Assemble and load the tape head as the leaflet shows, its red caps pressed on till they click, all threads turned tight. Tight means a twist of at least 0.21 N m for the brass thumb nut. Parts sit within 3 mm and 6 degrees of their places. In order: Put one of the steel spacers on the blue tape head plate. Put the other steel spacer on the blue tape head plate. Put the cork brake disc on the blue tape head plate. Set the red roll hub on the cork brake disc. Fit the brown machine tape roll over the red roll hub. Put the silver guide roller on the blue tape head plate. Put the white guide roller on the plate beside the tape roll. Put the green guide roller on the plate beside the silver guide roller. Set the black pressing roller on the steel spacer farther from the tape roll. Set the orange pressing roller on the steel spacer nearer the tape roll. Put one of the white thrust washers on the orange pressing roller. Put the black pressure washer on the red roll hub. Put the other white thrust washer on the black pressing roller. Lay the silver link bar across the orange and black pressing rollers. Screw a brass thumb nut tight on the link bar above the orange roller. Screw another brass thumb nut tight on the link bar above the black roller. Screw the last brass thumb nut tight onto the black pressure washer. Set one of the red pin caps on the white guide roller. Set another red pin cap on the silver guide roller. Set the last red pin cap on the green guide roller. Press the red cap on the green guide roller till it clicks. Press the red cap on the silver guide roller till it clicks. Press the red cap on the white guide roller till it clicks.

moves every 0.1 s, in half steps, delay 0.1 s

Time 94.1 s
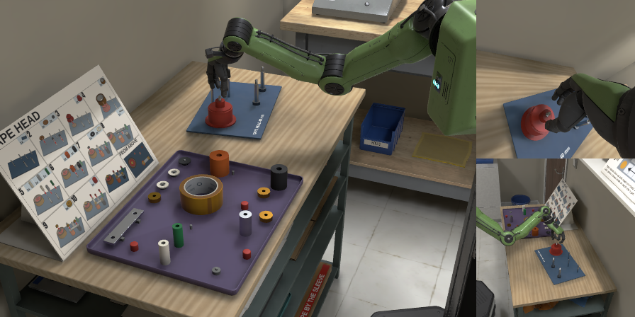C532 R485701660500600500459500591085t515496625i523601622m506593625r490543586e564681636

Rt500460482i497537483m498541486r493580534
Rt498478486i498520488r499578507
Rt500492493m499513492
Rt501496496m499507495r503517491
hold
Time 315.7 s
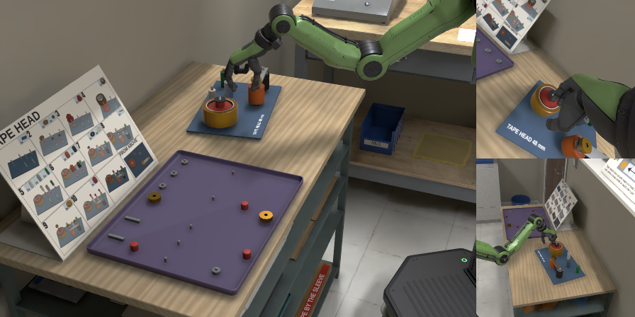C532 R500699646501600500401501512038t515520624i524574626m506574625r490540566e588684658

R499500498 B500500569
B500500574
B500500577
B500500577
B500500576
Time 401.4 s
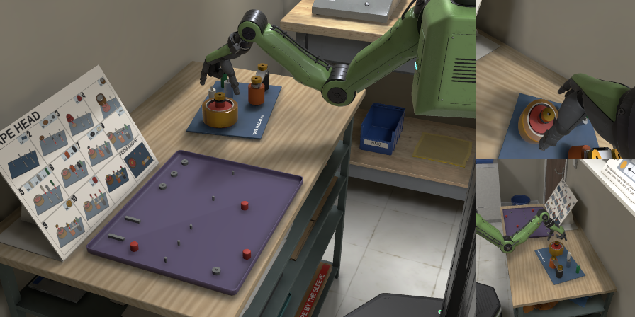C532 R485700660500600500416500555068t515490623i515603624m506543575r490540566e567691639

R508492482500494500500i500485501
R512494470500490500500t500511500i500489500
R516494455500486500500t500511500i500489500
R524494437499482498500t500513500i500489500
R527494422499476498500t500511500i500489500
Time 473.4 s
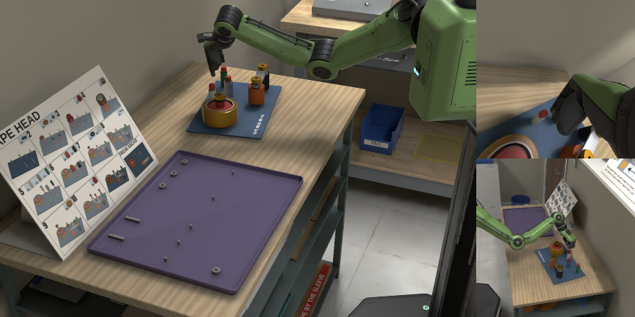C532 R479702686500600500463500593000t521544580i517548625m506544574r490540566e559679654

R499508498
R499504498
R500502500500500500500
R500502500
hold
hold
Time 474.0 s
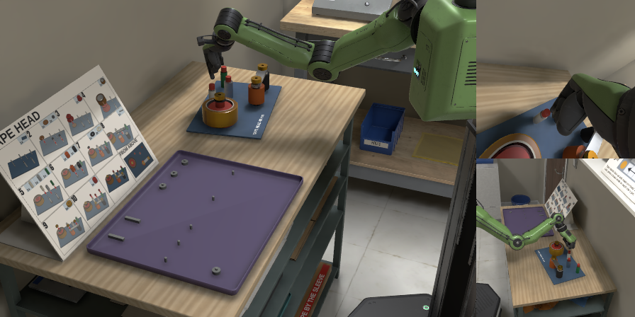C532 R479704686500600500463500593000t521544580i517548625m506544574r490540566e559679654

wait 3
R500502500
R500506500
R500510500
R500512500
R499512498
R499514498
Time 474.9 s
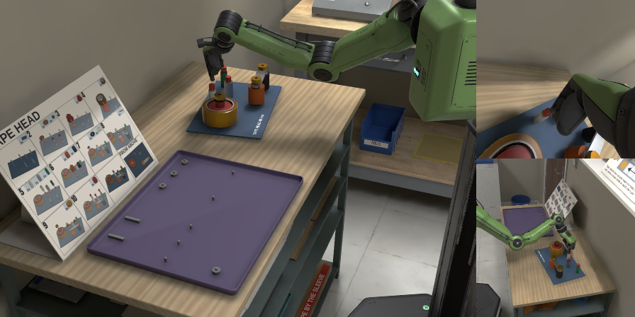C532 R479706686500600500463500593000t521544580i517548625m506544574r490540566e559680653

R500516500500498500500
R500520500
R502524499
R502532499
R502538499499498496500i500502501
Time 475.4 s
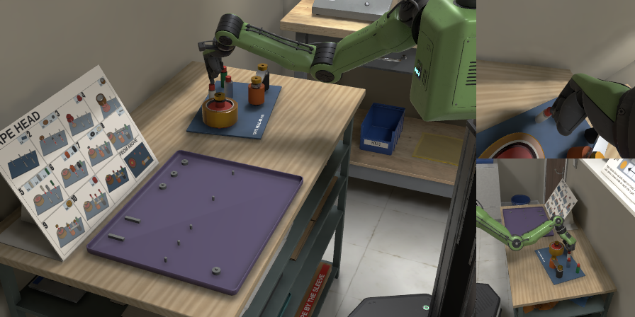C532 R479708686498600501462499593000t521544580i517546624m506544574r490540566e560681653

R501544497
R501544497
hold
R501544497
Ri499504501
R501540497
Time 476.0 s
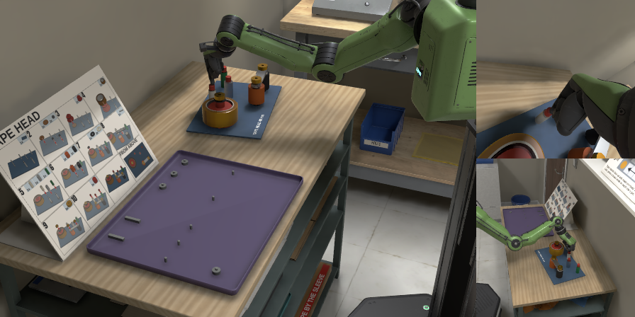C532 R479708686497600501462498592000t521544580i518545623m506544574r490540566e560681653

R501524497
R501500497498502494500i499506502
R501466497499504496500i499504501
R503432497499506498500i499504501
R525428486500510500500i500502501
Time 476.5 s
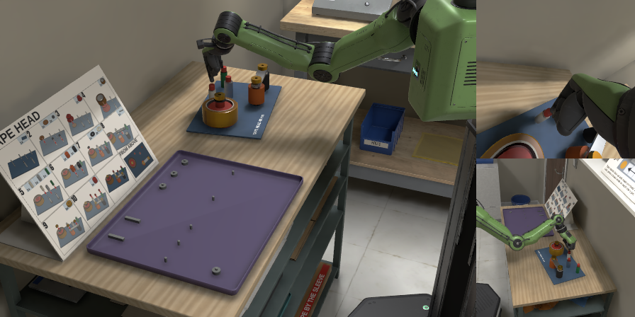C532 R479701685500600500464500593000t521544580i517547624m506544574r490540566e558678654

R546450475500514500500i500502501
R546476475500514500500i500501500
R537490479499512498500
R526498485499510498500
R515500490
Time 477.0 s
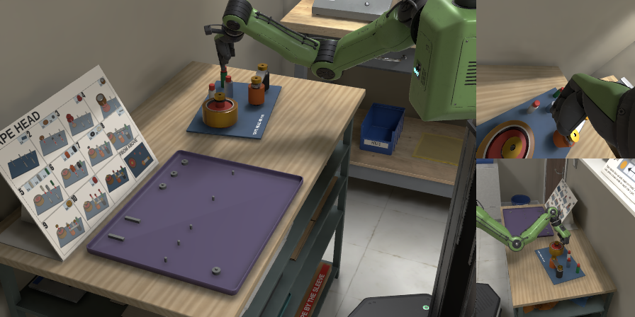C532 R489694680500600500475500597000t521544580i518546624m506544574r490540566e562680656

R506500493i500502501
hold
hold
hold
Rt500500508i499509502m500500504r500500501
Rt498493527i499522504m499503520r500498513
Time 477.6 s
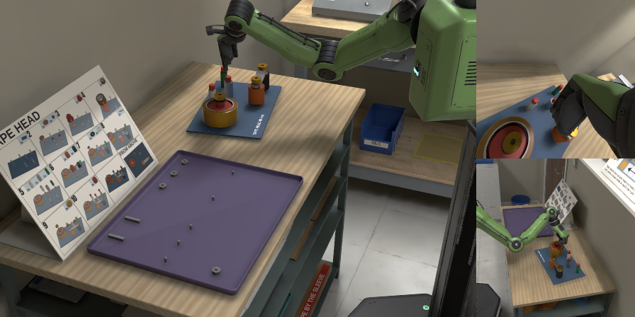C532 R490694679500600500476500597000t521544582i518549625m506543575r490540566e562680656

Rt496470542i499542503m498524542r499510539
Rt495447533i503547499m498555544r497547553
Rt496453514i502532497m499551527r498564539
Rt499474500i502516496m500533507r499547515
Rt499490498i502512497m500517500r500521500
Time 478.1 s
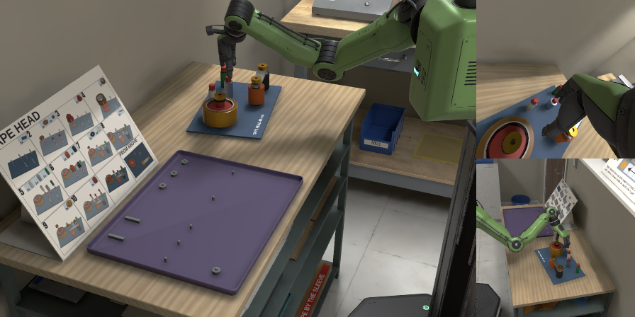C532 R490694679500600500476500597089t515492624i519596627m504597625r488596624e562680656

Rm500509500r500511498
hold
hold
R500496500
R500486500e500488500
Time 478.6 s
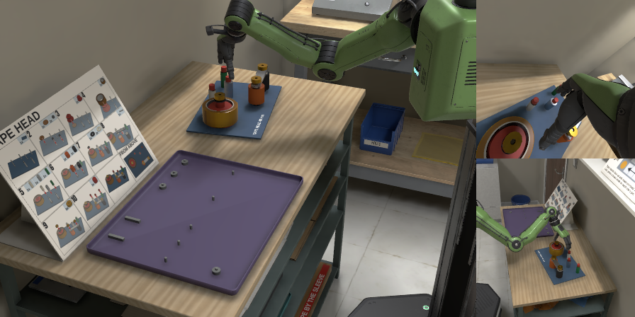C532 R490694679500600500476500597096t515488623i521605625m504606626r487607622e562680656

R500472500e500472500
R500458500e500460500
R501448497e498454501
R501450497e498454501
R500454500e498456501
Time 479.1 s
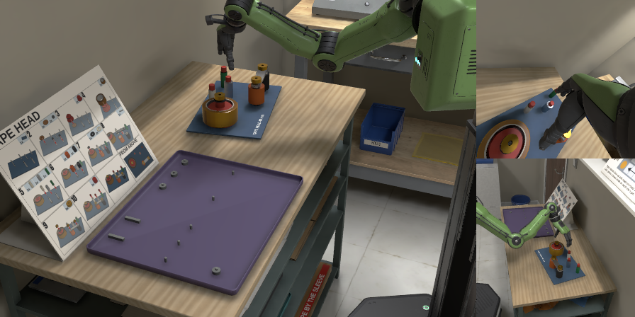C532 R490684679500600500476500597096t515488623i521605624m504606626r487607622e562670656

R500458500e500458500
R500458500e500458500
R500460500e500458500
R500460500e500460500
R499462498e500462500
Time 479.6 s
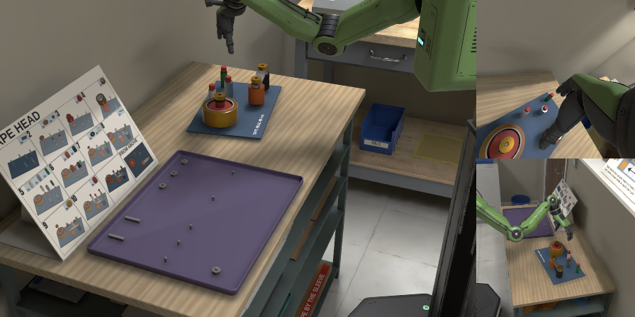C532 R490671679500600500476500597096t515488623i521605624m504606626r487607622e562658656

R499468498e502464499
R500478500e506470498
hold
hold
hold
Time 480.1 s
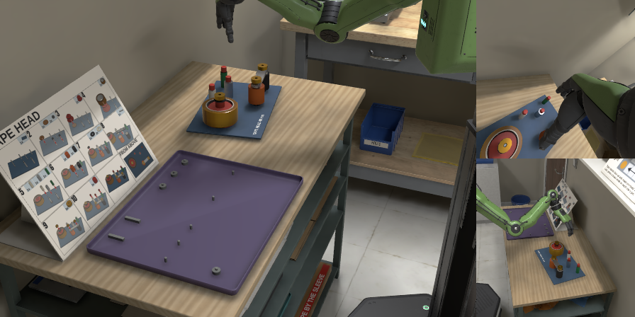C532 R490667679500600500476500597096t515488623i521605624m504606626r487607622e562653656

hold
hold
hold
hold
hold
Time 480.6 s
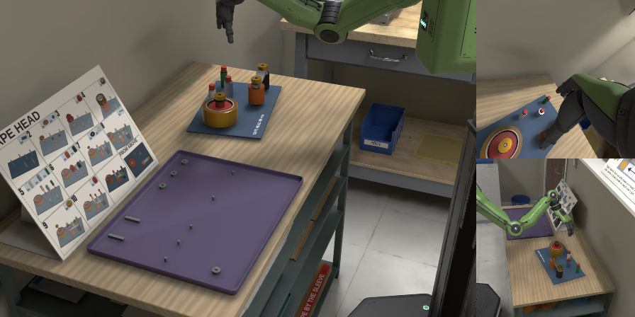C532 R490667679500600500476500597096t515488623i521605624m504606626r487607622e562653656

hold
hold
hold
hold
hold
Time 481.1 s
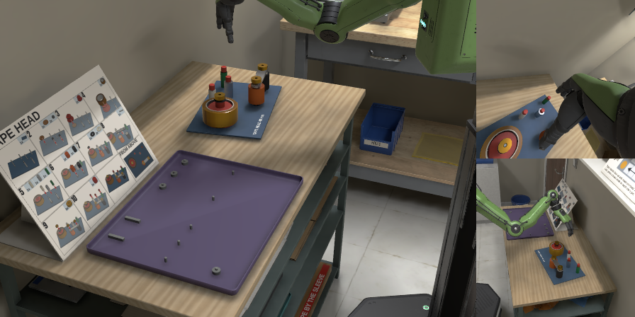C532 R490667679500600500476500597096t515488623i521605624m504606626r487607622e562653656

done
